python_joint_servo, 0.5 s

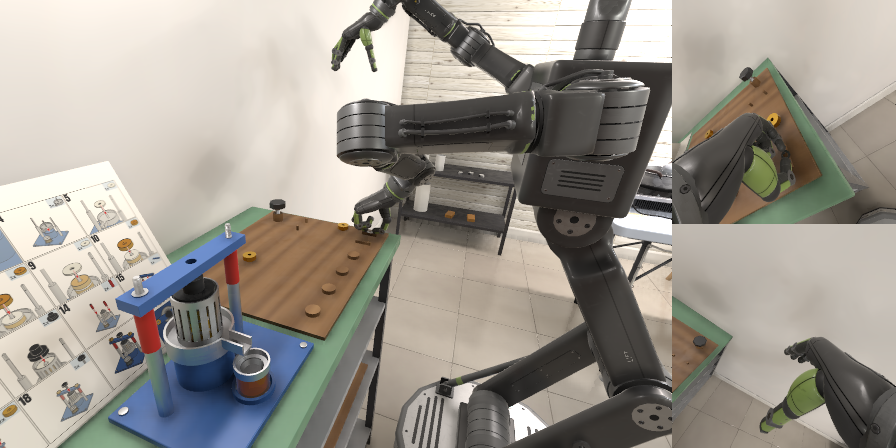R joints 119 43 -86 87 -96 89 -137, 547 -223 415, 0 0 -100, 100 0 0, 96, tips 15 -12 123, 21 106 124, 4 106 125, -13 107 122, -28 104 102. L joints 84 13 -115 113 37 -81 114, 407 -9 12, 0 0 -100, -100 0 0, 3, tips 17 -33 107, 18 -58 108, 7 -44 71, -10 -40 64, -21 -39 57. Torso joints 454. Base. Camera 193 816 416, 32 -85 -41, -93 -37 4
right.servo_j([2.078, 0.756, -1.495, 1.513, -1.671, 1.546, -2.387])
right.gripper.move(0.096)
right.move_thumb(0.015, -0.012, 0.123)
right.move_index(0.021, 0.106, 0.124)
right.move_middle(0.004, 0.106, 0.125)
right.move_ring(-0.013, 0.107, 0.122)
right.move_little(-0.028, 0.104, 0.102)
left.servo_j([1.461, 0.230, -2.005, 1.974, 0.646, -1.421, 1.993])
left.gripper.move(0.003)
left.move_thumb(0.017, -0.033, 0.107)
left.move_index(0.018, -0.058, 0.108)
left.move_middle(0.007, -0.044, 0.071)
left.move_ring(-0.010, -0.040, 0.064)
left.move_little(-0.021, -0.039, 0.057)
torso.move(0.454)
base.move(0.000, 0.000, 0.000)

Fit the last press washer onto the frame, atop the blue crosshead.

right.servo_j([2.077, 0.757, -1.495, 1.516, -1.671, 1.545, -2.386])
left.servo_j([1.493, 0.243, -1.984, 2.001, 0.683, -1.436, 1.984])
left.gripper.move(0.000)
left.move_thumb(0.018, -0.036, 0.104)
left.move_index(0.019, -0.055, 0.107)
left.move_middle(0.007, -0.044, 0.066)
left.move_ring(-0.010, -0.040, 0.060)
left.move_little(-0.021, -0.040, 0.053)
